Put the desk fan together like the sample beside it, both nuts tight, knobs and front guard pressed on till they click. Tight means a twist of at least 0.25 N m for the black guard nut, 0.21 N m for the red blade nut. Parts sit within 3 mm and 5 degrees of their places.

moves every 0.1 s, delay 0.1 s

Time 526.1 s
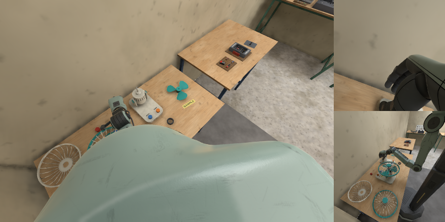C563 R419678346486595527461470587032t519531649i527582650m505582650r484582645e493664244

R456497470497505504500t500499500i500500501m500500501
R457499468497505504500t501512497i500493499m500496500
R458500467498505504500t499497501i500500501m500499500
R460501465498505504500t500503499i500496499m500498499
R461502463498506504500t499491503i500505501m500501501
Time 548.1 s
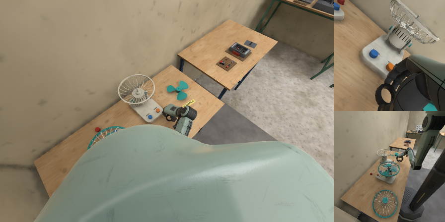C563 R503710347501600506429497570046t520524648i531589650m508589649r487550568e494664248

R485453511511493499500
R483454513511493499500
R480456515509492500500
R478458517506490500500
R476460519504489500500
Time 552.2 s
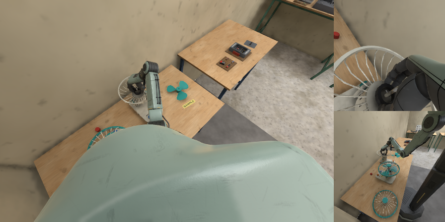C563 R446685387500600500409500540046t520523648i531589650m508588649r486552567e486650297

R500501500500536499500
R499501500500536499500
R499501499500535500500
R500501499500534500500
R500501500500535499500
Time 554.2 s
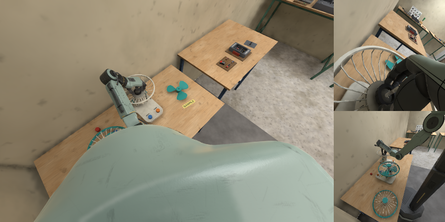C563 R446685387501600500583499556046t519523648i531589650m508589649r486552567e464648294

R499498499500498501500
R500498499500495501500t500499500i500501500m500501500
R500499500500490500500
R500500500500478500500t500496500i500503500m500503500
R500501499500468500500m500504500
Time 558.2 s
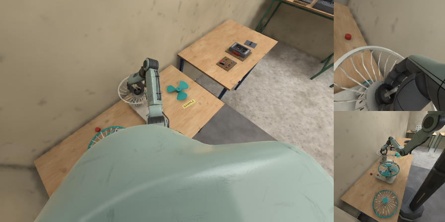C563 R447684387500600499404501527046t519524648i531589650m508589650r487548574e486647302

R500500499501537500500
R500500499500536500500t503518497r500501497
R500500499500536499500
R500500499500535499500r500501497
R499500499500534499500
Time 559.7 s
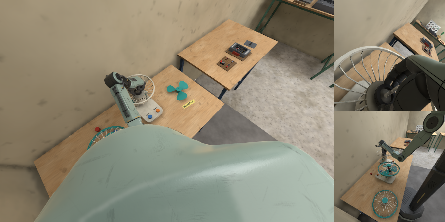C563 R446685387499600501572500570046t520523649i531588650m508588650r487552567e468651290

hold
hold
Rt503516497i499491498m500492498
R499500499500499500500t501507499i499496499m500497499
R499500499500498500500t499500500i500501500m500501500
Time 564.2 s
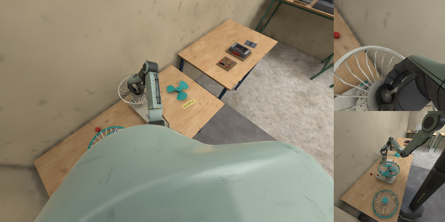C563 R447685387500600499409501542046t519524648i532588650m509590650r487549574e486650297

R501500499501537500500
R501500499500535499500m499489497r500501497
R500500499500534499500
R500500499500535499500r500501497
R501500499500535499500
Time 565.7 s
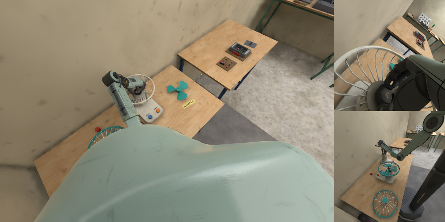C563 R446685387499600501577500564046t520524649i531588650m508589650r487551567e467650291

hold
R500499499500500500500
hold
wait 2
R500499499500499500500t500513498i499492499m500493499
R500500499500498500500t500504500i500498500m500498500
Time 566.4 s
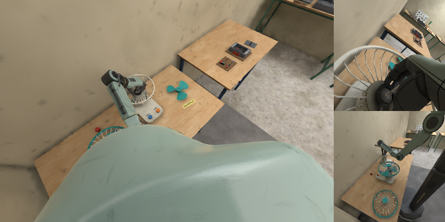C563 R446685387499600500579501562046t521524649i531588650m508589650r487551567e466649292

Rt500499500i500501500m500501500
R500500499500497500500
R500500499500494500500t500499500
R500500500500489500500i499500500m500501500
R500500500500479500500t499497500i500503500m500503500
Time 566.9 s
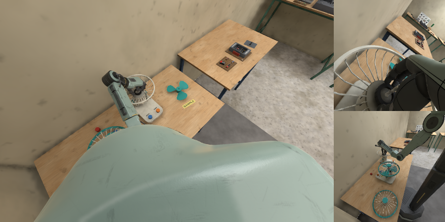C563 R446685387499600500575500566050t521522649i532591650m508591650r487551567e467650291

R500500500500469500500t499494500i500505500m500506500r500498504
R501500499500464500500t499496500m500504500r500497507
R501499500500463500500i499502500m500501500r500498509
R500500500500464501500i499500500r500499507
R500500500500465501500t499500500r500500505
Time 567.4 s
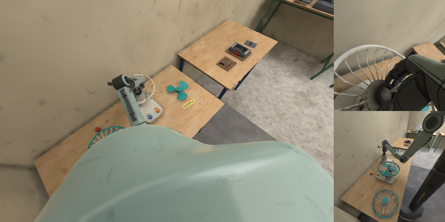C563 R446685387500600499528501596059t520517649i531596650m508596650r487549574e475656283

R501500500500465501500r500500503
R500499501501465501500
R500500501501465501500
R501500500500466501500
R501500501499465501500
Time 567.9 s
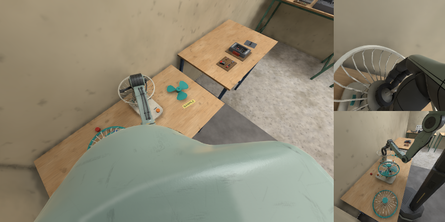C563 R446685387500600500462500592059t520517649i530595650m508595650r487548579e483657283

R500499501499464500500
R500499501500464500500
R500500501500464501500
R500500500499463501500
R500499500499463500500
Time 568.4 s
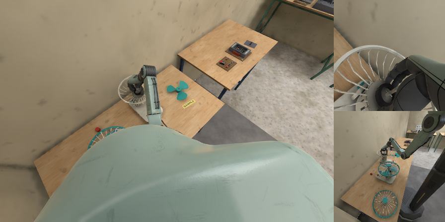C563 R447685387501600500412501547059t519517649i530595650m508595650r487549579e486651295

R500499501499464500500
R500499501499464500500
R500499501499464500500
R500499500500464500500
R499499500500475500500
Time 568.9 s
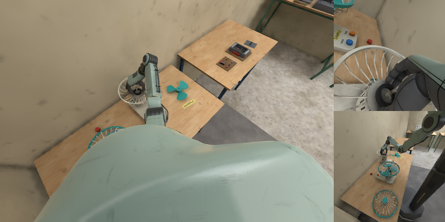C563 R447685387501600500402501479059t519517649i530595650m508595650r487549579e485637314

R499499500500490500500
hold
hold
R501500500t500501500i500499500m500499500
Rt500504500i500495500m500495500
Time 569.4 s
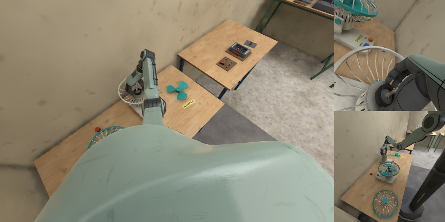C563 R446685387501600500410501457059t519517649i530595650m508595650r487549579e483631320

R500500501499502501500t500508500i500492500m500492500
R500500500500504501500t500510500m500494500
R500500500500509500500t500505500i500497500m500499500
R500500500500516500500t500503499i500496499m500497499
R500501500500527500500t501511498i499492498m500493498r500500497
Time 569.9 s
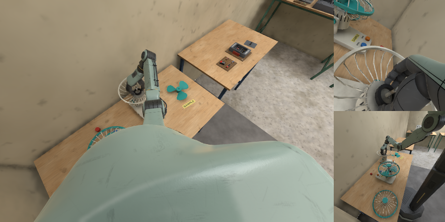C563 R447685387500600500407500464049t519522649i531590651m508590650r487549579e484633318

R500501499500536500500t502518496i499489498m500490497
R501500499500539500500t502519496m500490497r500500496
R501500499500539500500t502520496i499488498m500490497r500500497
R501500499501540500500m500489497r500500497
R500500499501539500500r500500497
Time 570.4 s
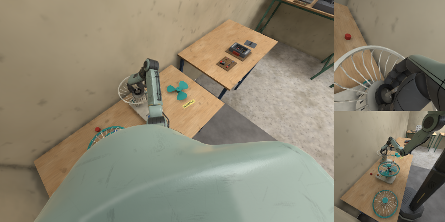C563 R447685387500600499404500528046t519524649i531589650m508589650r487549575e486648301

R500500499500538500500t503519496r500501497
R501500499500537499500
R500500499500535499500r500501497
R500500499500535499500
R500500499501535499500r500501497
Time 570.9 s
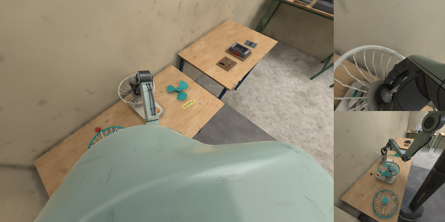C563 R447685387499600499446500584046t520524649i532589650m508589650r487550571e484656285

R500500499501534499500
R500500499500534499500
R500500499499534499500r500501499
R500500499499535499500
R500500499500536499500
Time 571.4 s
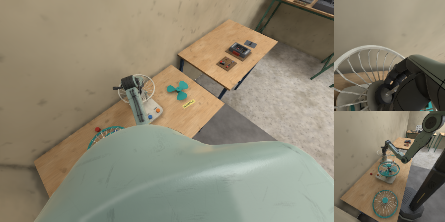C563 R447685387499600500509500600046t521524649i532589650m508589650r487551568e478657281

R499500499500537499500
R499499499499538499500
R499499499499538499500
R500499499499526499500
R500499499
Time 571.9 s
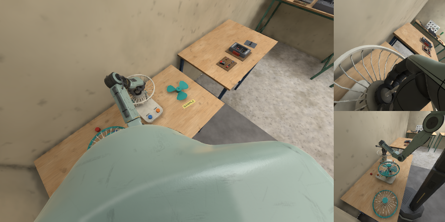C563 R446685387499600501572500569046t521524649i532589650m508588650r487551567e468651290

R500499499500501500500
R500499499500500500500
hold
Rt500517497i498490498m500492498
Rt500507499i499496499m500497499
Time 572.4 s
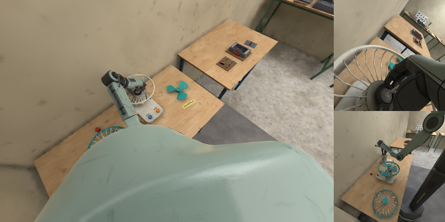C563 R446685387500600501578500563046t521523649i532589650m508588650r487551567e466650291

Rt500499500i500501500m500501500
R500499499500498500500
R500499500500497500500t500499500
R500500500500495500500t500499500i500501500m500501500
R500500500500492500500t500498500i500502500m500502500
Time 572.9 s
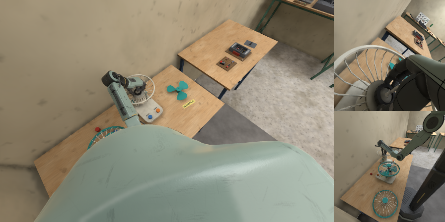C563 R446685387500600501576500565050t522521649i532591650m508590650r487551567e466650291

R500500499500482500500t499495500i500505500m500505500r500499502
R500500500500470500500t499496500i499504500r500499506
R501500500500464500500t499498500i499502500m500502500r500499507
R501500500500464501500t499500500r500499507
R501500500500464501500t499500500r500499506
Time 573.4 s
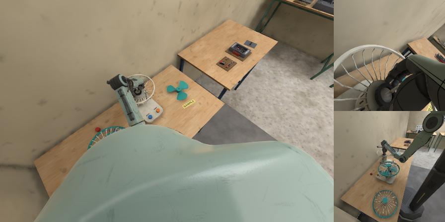C563 R446685387500600500537500593058t521517649i531595650m508595650r487550574e473655285

R500500500500465501500r500498505
R500500500500465501500r500499503
R501499500501465501500
R501500500500465501500i500499500
R501500500500466500500
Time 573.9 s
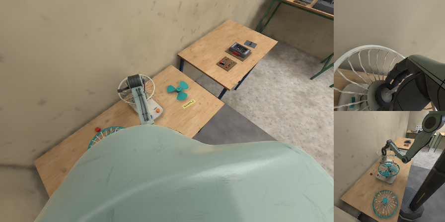C563 R447685387500600500471500596058t520517649i531595650m508595650r487548579e481657281

R500500501500465500500
R500500501500464501500
R500500501499464501500
R500500501499464501500
R500499501499463501500
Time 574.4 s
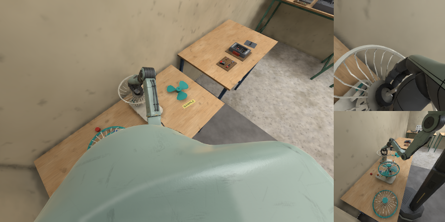C563 R447685387500600500417500556058t520517649i531594650m508595650r487548579e486653291

R501499500499463500500
R500499500500464500500
R500500501499464500500
R500500501499464500500
R500499500499464500500
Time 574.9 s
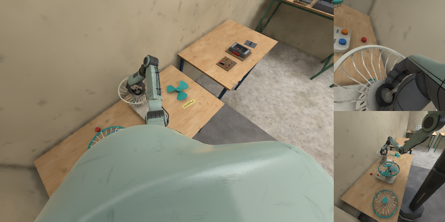C563 R447685387500600500401500489058t520517649i531594650m508595650r487548579e486642309

R499499500500472500500
R499498500500487500500
hold
hold
hold
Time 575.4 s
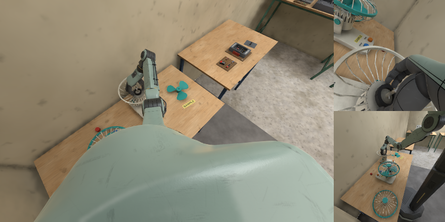C563 R447685387500600500409500458058t520517649i531594650m508595650r487548579e483631320

Rt499504500i500496500m500496500
Rt499507500i500492500m500493500
R500501500500501500500t500510500i500494500m500490500
R500500500500503500500t500504500i500494500m500499500
R501500500500509500500i500497499m500498499
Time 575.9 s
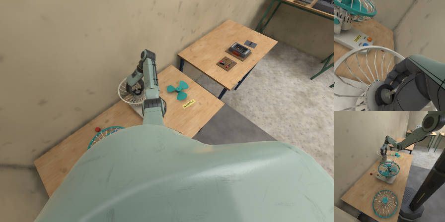C563 R447685387500600500409500459048t519522649i531589651m508589651r487548579e483631320

R501501500500517500500t501511498i499494499m500495498r500500497
R500501500500527500500t502518496i498491498m499491497r500500496
R500500500500536500500t502518496i498489498m499490497
R500500499501539500500t502519496i499488498m499489497r500500497
R500500499501540500500r500500497
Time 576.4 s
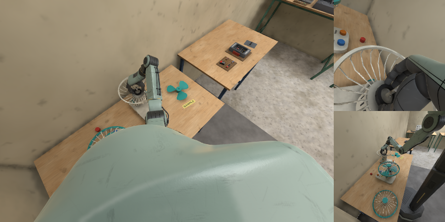C563 R447685387500600499400500506046t519524649i531588650m508589650r487548576e486642309

R500500500500540500500r500500497
R501500500500539500500r500501497
R501500499501537500500r500501497
R500500499501536499500
R500500499500535499500i498488498r500501497
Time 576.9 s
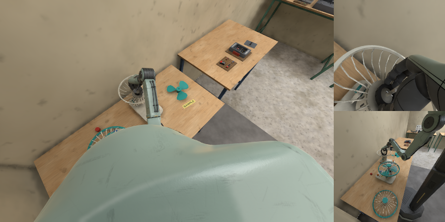C563 R447685387500600500430500572045t519524649i532588650m508589650r487549571e486654290

R501500499500535500500
R501500499500535499500
R500500499500534499500r500502499
R500500499500534499500
R501500499500534499500
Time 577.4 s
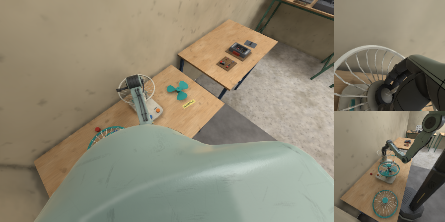C563 R446685387499600500490500599045t520524649i531588650m508589650r487551568e481657281

R500500499499535499500
R500500499499536499500
R500500499499537499500
R500500499499538499500
R500500499499538499500
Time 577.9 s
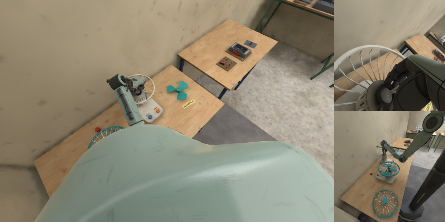C563 R446686387499600500555500583045t520524649i531588650m508589649r487552568e473654285

R500499499500526499500
hold
R501499499499501500500
hold
R500499499500500500500t499519496m501490498
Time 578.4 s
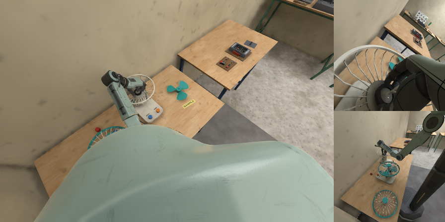C563 R446686387500600500578500562045t521524649i531588650m508589649r487552568e466649292

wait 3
Rt499518496m499491497
Rt499509499i499494499m500495499
Rt501500500i500501500m501500500
R500500499499497500500t500499500m500501500
R500500499499496500500i500501500m500501500
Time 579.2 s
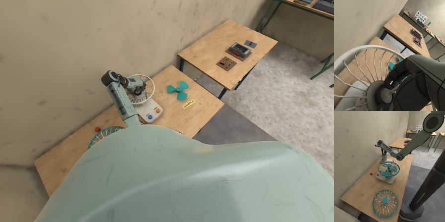C563 R446685387500600500578500562048t521523649i532589650m509590650r487552568e466649292

R500500499500494501500t499499500m500501500
R500500500500490501500t499499500i500501500m500501500
R500500500500479500500t499495500i500505500m500505500r500499501
R500500500500469500500i499506500m500506500r500498505
R501500499500464500500i499504500m500504500r500497508
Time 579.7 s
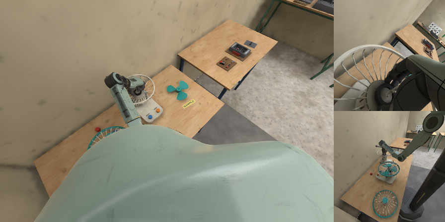C563 R446686387500600499559500580055t520519649i532594651m509594650r487551568e469652288

R501499500500463501500i499500500m499500500r500497508
R500500500501464501500r500499506
R500500500501465501500r500500504
R500500500500466501500
R501499501500467501500
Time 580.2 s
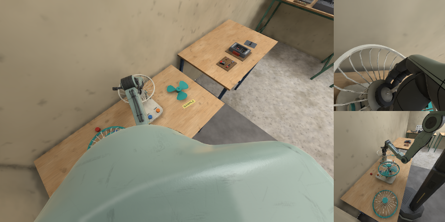C563 R446685387500600500495500600059t520517649i531595651m508595650r487549579e479657281

R501500501500466500500r500500501
R501500500500466500500
R500500500500465501500
R500500501500464501500
R500500501499464501500
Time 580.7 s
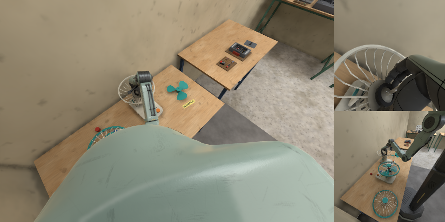C563 R447685387501600500434500575059t520517649i531595651m508595650r487549580e484656286

R500500501499464501500
R500499501499463500500t500501500
R500499501499463500500
R500499500499464500500
R500500500499464500500
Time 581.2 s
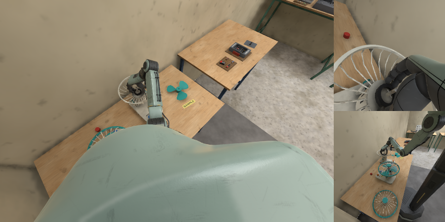C563 R447686387501600500401501515058t520518649i531595651m508595650r487549580e486647302

R500499501500464500500
R500499501500464500500
R500499500499473500500
R500499500499488500500
hold
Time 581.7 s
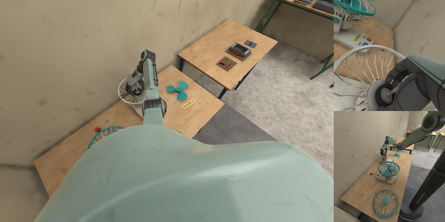C563 R447685387500600500409500458058t520518649i531595651m508595650r487549580e483632319

hold
Ri500499500m500499500
R500501500t500504500i500495500m500495500
Rt500507500i500492500m500492500
R500501499501501501500t500510500m500494500
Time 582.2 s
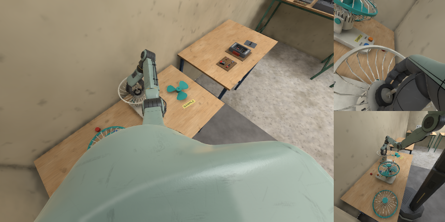C563 R447686387500600500410500457053t520520649i531592651m508592650r487549580e483631320

R500500499501503501500t500504500i500498500m500499500
R500500500500510500500t500503499i500496499m500497499
R500501500499517500500t501510498i499493498m500493498r500500497
R500500500500527500500t502518497i499489498m500489497r500500496
R500500500500535500500t502519497
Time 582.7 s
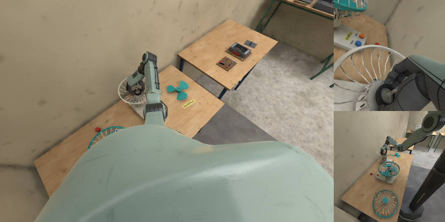C563 R447686387500600500403500476047t519523649i531589650m508590650r487549578e484636316

R501500499500539500500t502519496i499489498m500489497r500500497
R501500499500540500500r500500497
R500500499501539500500r500500497
R500500499501539500500r500500497
R501500499500538500500r500501497
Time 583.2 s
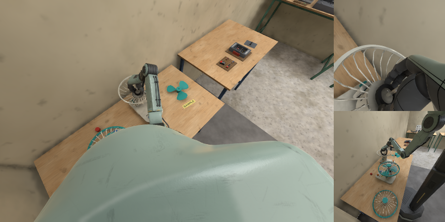C563 R447686387500600500413500549046t519524648i531588650m508589650r487549573e486651296

R501500499500536500500
R500500499500535499500t503518497r500501497
R501500499500535499500
R501500499500534499500
R500500499500534499500i498488498r500501498
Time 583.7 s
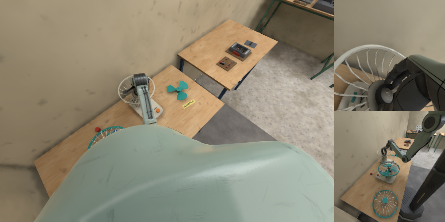C563 R447686387499600500464500593046t521524649i531589650m508589650r487550569e483657283

R500500498500534499500
R500500498500534499500
R500500499500535499500
R500500499499536499500
R500500499499537499500
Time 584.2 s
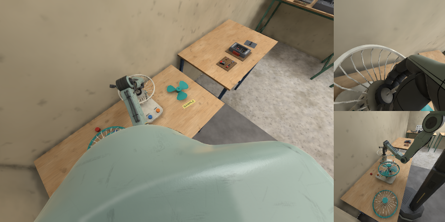C563 R446686387499600501529500596046t521524649i531589650m508589650r487551567e477657281

R500500499499538498500
R500500499499538499500
R500500499499526499500
R500499498499510499500t500519496r500501500
R500499498
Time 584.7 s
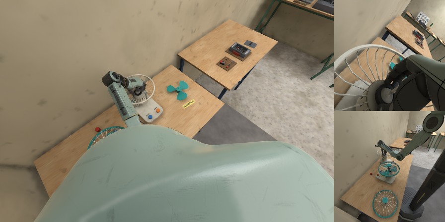C563 R446686387500600500578500563046t522523649i531589650m508589650r487551567e467650291

hold
R500499499500500500500
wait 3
Rt499518496i499489498m499490497
R500499499500499500500t499508499i499495499m500495499
R500500498500498500500t500499500i499500500m501500500
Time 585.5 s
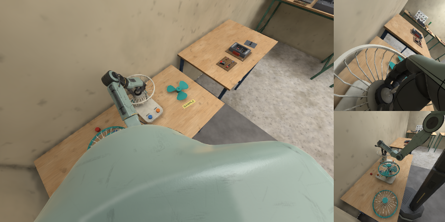C563 R446686387500600500578500562046t521523649i531589650m508589650r487552567e466649292

Ri500501500m500501500
R500500499499497500500
R500500499499494500500t499499500i500501500m500501500
R500500499500489500500t499498500m500501500
R500500500500478500500t499495500i500505500m500505500r500499501
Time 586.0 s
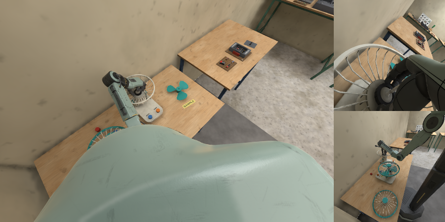C563 R446686387500600499574500568051t522521649i531592650m509591650r487552567e467650291

R500500500500468500500t499496500r500498506
R500500500500463500500m500502500r500497508
R501499500501462501500t499499500i500500499r500497508
R501499500501463501500t499500500r500499506
R500500500500465501500r500500504
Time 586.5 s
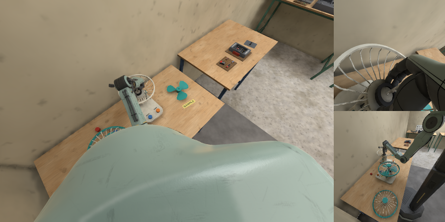C563 R446686387501600500520500598059t520517649i531595650m509595650r487548576e476656282

R500500500500466501500m500500499
R501500500500466501500r500500502
R501500500500466500500r500500501
R500500501500465501500
R500500501500465501500
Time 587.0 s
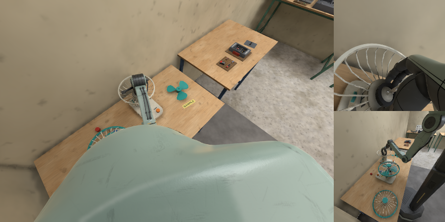C563 R447686387501600500455501589058t520517649i531595649m509595649r487548580e483657282

R500499501500465501500
R500499501500464501500
R500499501500463501500
R501500501499463500500
R501500501499462500500
